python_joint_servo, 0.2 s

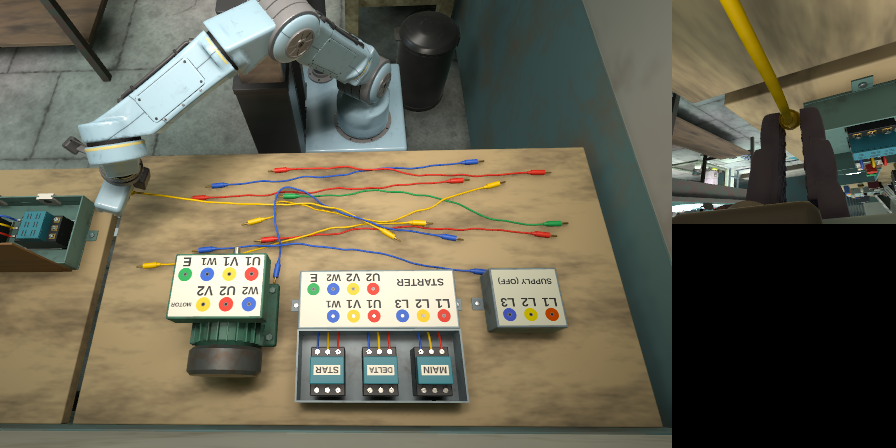R joints 124 31 -22 76 -27 70 -148, -425 -365 88, -39 7 -92, -17 -99 -1, 10. Torso joints 292. Base. Camera 13 -753 779, -3 40 -92, 100 -1 -4
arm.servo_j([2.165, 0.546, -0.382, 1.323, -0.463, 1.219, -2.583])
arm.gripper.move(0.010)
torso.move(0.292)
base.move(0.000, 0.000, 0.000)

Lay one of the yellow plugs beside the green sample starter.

arm.servo_j([2.082, 0.531, -0.438, 1.462, -0.513, 0.993, -2.412])
arm.gripper.move(0.000)
